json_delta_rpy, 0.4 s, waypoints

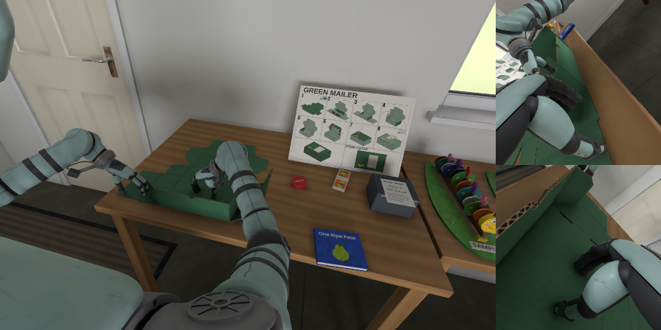R 588 9 775, 0 0 -100, 19 98 0, 51, tips 12 8 104, 18 73 105, 4 70 105. L 509 216 793, 2 -16 -99, -10 98 -16, 58, tips 13 -4 104, 17 -75 105, 4 -75 105. Base. Camera 42 -263 1323, 79 19 -58, 26 -97 3

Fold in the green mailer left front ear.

{"right": {"position": {"x": -0.5, "y": -1.7, "z": -12.1}, "rotation": {"roll": 0.1, "pitch": 0.2, "yaw": -0.8}, "grip": 0.65, "thumb": {"thumb_x": 1.0, "thumb_y": -0.5, "thumb_z": -0.1}, "index": {"index_x": 0.0, "index_y": -1.4, "index_z": -0.1}, "middle": {"middle_x": 0.0, "middle_y": 2.5, "middle_z": 0.0}}, "left": {"position": {"x": 43.0, "y": -37.8, "z": -2.6}, "rotation": {"roll": -3.3, "pitch": -0.4, "yaw": -0.6}, "thumb": {"thumb_x": -0.1, "thumb_y": 0.5, "thumb_z": 0.0}, "index": {"index_x": 0.1, "index_y": -0.7, "index_z": 0.0}, "middle": {"middle_x": -0.7, "middle_y": 0.5, "middle_z": -0.5}}, "base": {"forward": -0.1, "left": 0.7, "turn_left": 0.0}}
